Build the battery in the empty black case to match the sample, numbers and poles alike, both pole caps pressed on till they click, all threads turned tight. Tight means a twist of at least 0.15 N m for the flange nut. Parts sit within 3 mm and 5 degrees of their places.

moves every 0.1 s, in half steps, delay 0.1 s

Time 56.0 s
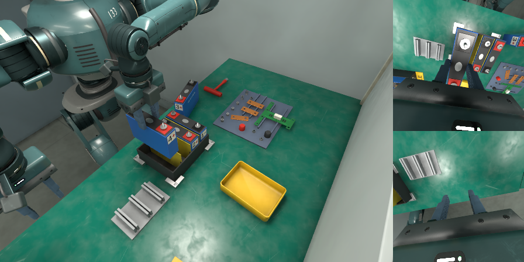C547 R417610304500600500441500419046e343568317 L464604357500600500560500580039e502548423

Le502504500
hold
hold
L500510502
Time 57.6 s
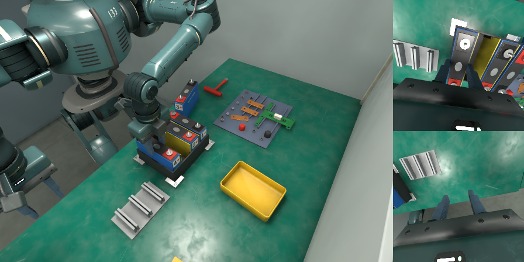C547 R417610305500600500441500419046e343568317 L465630357500600500560500580039e503561420

Le498498498
hold
hold
L500492502500500500507
hold
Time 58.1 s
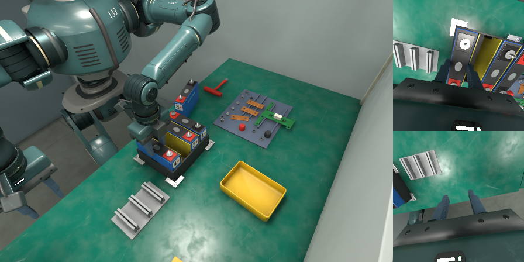C547 R417610305500600500441500419046e343568317 L465631357500600501560499580039e503562420

L500500500500500500510
L500500500500500500507
L500500502
L500478502
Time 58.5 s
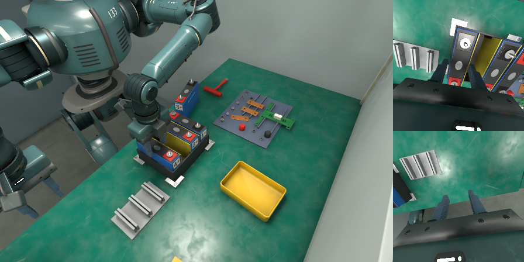C547 R417609305500600500441500419046e343568317 L465630357500600500560500580049e503562420

L500456504
L509452529
L519458561500504500510
L525472580500528502500
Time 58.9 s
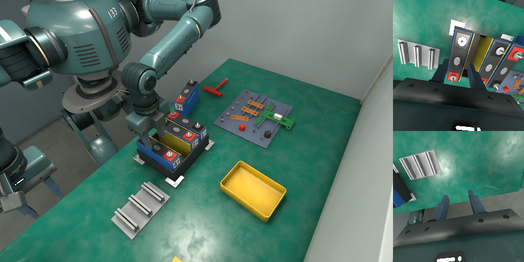C547 R417610305500600500441500419046e343568317 L465623359500600500560500580046e505557423

L525486586500558502500
L530494598500574500500
L533498610500576500500
L534500618500574500500e545500605
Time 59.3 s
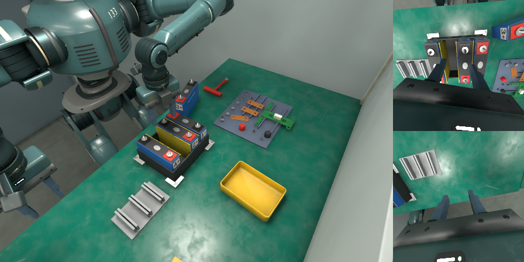C547 R417610305500600500441500419046e343568317 L471619378500600500585500553056e516555439

L536500619500572500500
L534502616502574500500
L531506608502574502500
L528510596502564502500
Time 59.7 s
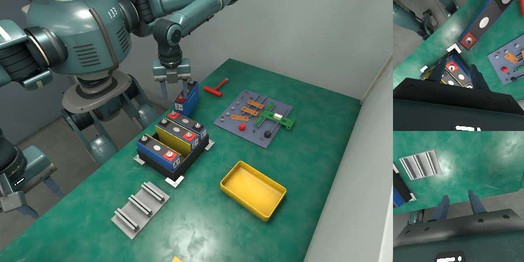C547 R417610305500600500441500419046e343568317 L479619404501600499600499500056e524556464

L526512588500552500500
L520516569500530500500
L514520547502510500500
L508516525
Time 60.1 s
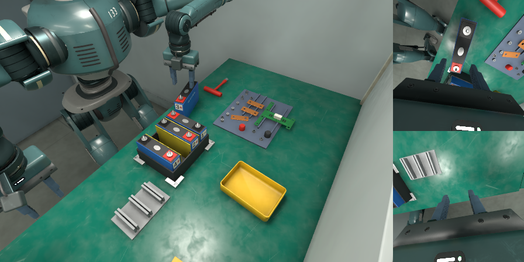C547 R417610305500600500441500419046e343568317 L484621423500600499593500463056e525562487

hold
hold
hold
L500500500
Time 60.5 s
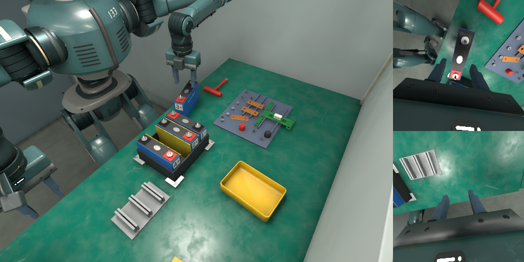C547 R417610305500600500441500419046e343568317 L485623426500600500593500462056e525563490

hold
hold
L502500500
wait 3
L500522498
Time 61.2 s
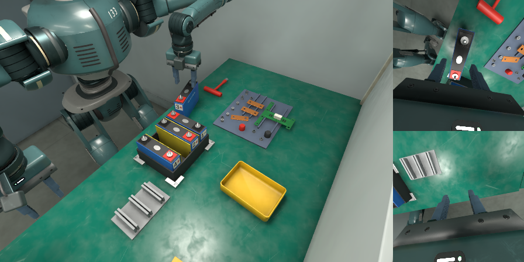C547 R417610305500600500441500419046e343568317 L486623426500600500593500462056e524563491

L502540498e504512498
L502542500
L500532500
L500520500
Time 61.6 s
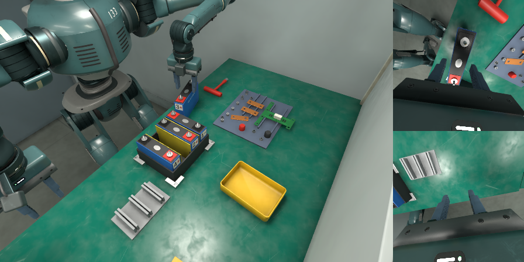C547 R417610305500600500441500419046e343568317 L486630426500600500593500462056e525565490

L500508500
L500502500
hold
L500500500500500500460
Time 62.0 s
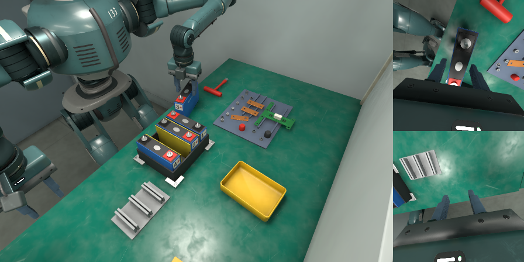C547 R417610305500600500441500419046e343568317 L486633426500600500593500462056e525567489

L500500500500500500460
L500500500500500500460
L500500500500500500460
L500500500500500500490
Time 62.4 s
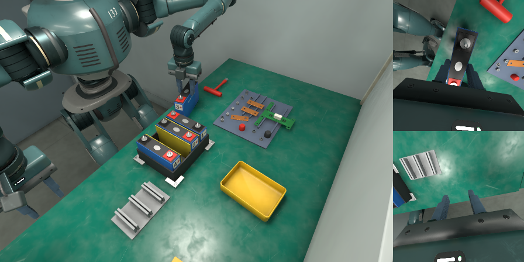C547 R417610305500600500441500419046e343568317 L486633426500600500593500462039e525567489

L500500500500500500490
L500500500500500500490
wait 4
L500474500
L500448500
L499422494
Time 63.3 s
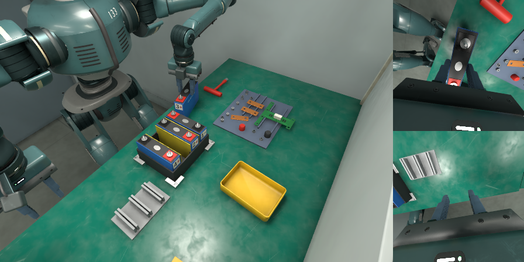C547 R417610305500600500441500419046e343568317 L486633426500600500593501462039e525566490

L497404486
L495394464498502500500e495444470
L489398447498508498500e496440448
L487424443498534498500e495456438
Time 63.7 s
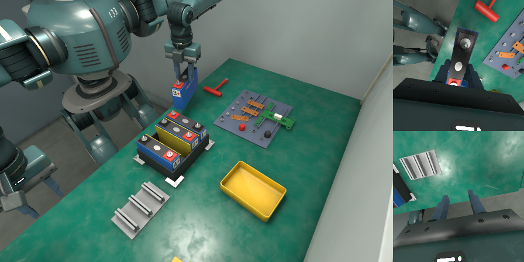C547 R417609305500600500441500419046e343568317 L485613423499600501592501462039e524557487

L485448443498562500500e497474440
L487462441498574500500e497486436
L485468437498574500500e496494432
L482472431498574500500e492494426
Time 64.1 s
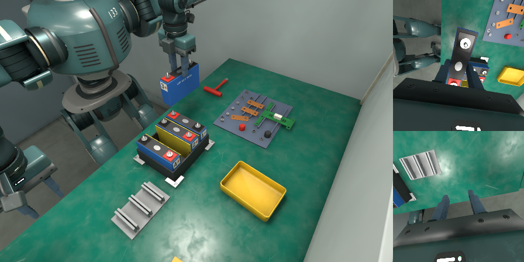C547 R417610305500600500441500419046e343568317 L483601412500600500575500434039e523551473

L481474423498574500500e487496423
L481480419498574500500e481498421
L479486421498574500500e477502424
L482488425498576500500e476504428
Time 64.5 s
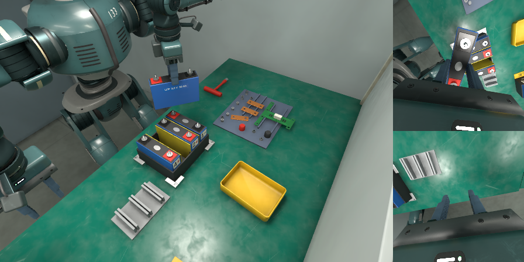C547 R417610305500600500441500419046e343568317 L478596393500600500520501402039e521551455

L484490431498576500500e477506438
L485496441498574500500e477510446
L485502445498570500500e478512452
L485518441498548498500e476516452
